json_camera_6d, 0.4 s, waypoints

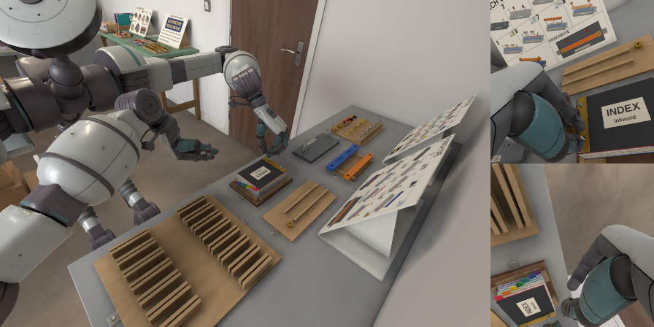R -111 -32 745, 90 19 39, -43 38 82, 4, tips 21 41 153, 24 76 154, 9 54 93. L 87 -46 858, -5 79 61, -89 -32 33, 7, tips 20 -41 154, 34 -64 155, 9 -74 154. Base. Camera 584, 6 -78 -62
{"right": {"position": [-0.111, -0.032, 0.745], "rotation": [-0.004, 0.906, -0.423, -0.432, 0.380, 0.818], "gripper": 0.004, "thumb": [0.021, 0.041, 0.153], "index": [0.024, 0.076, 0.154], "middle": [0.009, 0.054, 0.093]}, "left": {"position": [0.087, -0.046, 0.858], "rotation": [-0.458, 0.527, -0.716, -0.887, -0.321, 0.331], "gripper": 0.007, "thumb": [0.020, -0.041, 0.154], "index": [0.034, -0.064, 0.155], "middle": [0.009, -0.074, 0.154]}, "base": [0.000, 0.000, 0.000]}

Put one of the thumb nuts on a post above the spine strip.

{"right": {"position": [-0.111, -0.032, 0.745], "rotation": [-0.004, 0.906, -0.423, -0.432, 0.380, 0.818], "gripper": 0.004, "thumb": [0.021, 0.041, 0.153], "index": [0.024, 0.076, 0.154], "middle": [0.009, 0.054, 0.093]}, "left": {"position": [0.087, -0.042, 0.860], "rotation": [-0.458, 0.528, -0.715, -0.887, -0.322, 0.331], "gripper": 0.000, "thumb": [0.023, -0.051, 0.152], "index": [0.032, -0.058, 0.153], "middle": [0.009, -0.070, 0.152]}, "base": [0.000, 0.000, 0.000]}
